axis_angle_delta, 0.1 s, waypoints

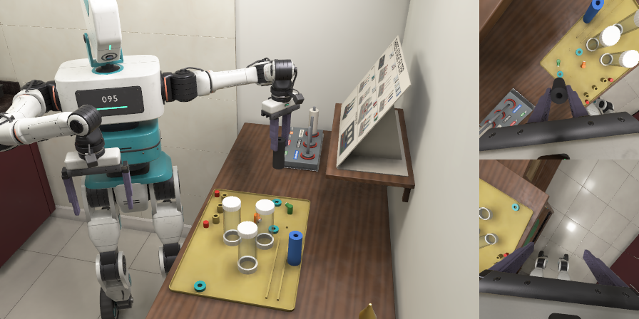R 508 -15 252, 0 0 -100, 0 -100 0, 128. L 266 531 247, 0 0 -100, 51 -86 0, 38. Base. Camera 1506 192 985, -84 14 -53, 17 99 -1

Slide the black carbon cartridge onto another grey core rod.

right position: 0.0 0.0 0.0
left position: -3.8 3.7 1.0; rotation: 0.16 0.40 0.90 0.8; gripper: 2.5
base: 0.0 0.0 0.0
